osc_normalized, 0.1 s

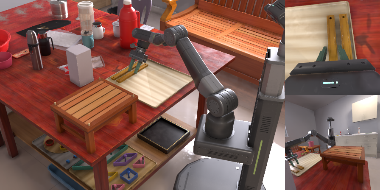R 644 -350 28, 23 53 -81, 92 -40 0, 38. Base. Camera 22 1509 1201, 24 -79 -57, -96 -28 -1

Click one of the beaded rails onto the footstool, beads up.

[-0.002, -0.003, 0.003, 0.000, 0.000, 0.000, 0.67, 0.000, 0.000, 0.000]
